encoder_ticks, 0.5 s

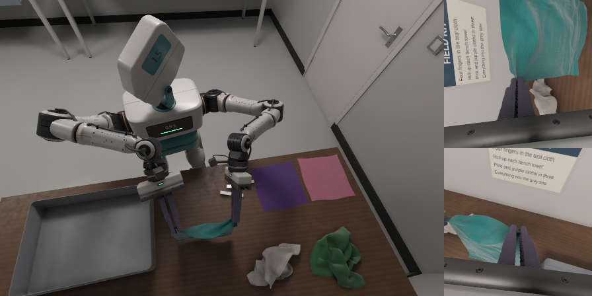R joints 148 21 -118 94 93 -61 72, 591 -82 1171, 81 3 -59, 2 -100 -3, 8. L joints 116 38 -85 94 80 -69 -35, 621 112 1131, 73 -27 -62, -65 -1 -76, 2. Torso joints 249. Base. Camera 752 -38 1888, -46 23 -86, 35 93 6
3737,2290,701,3122,3110,1349,2867,8,3369,2486,1082,3122,2961,1263,1649,2,249,0,0,2048

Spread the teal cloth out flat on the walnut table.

3729,2318,682,3184,3114,1344,2888,8,3336,2484,1067,3152,2965,1276,1641,2,250,0,0,2048
